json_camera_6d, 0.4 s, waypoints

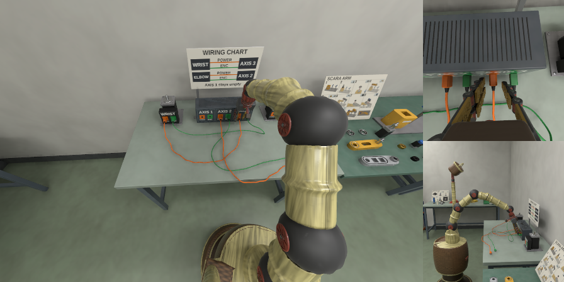R 181 -152 904, -3 31 95, 100 -5 4, 42. Camera 702, 0 -60 -80
{"arm": {"position": [0.181, -0.152, 0.904], "rotation": [-0.060, -0.949, 0.309, 0.998, -0.049, 0.043], "gripper": 0.042}}

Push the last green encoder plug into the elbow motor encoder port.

{"arm": {"position": [0.197, -0.158, 0.837], "rotation": [0.094, -0.951, 0.294, 0.995, 0.078, -0.065], "gripper": 0.042}}
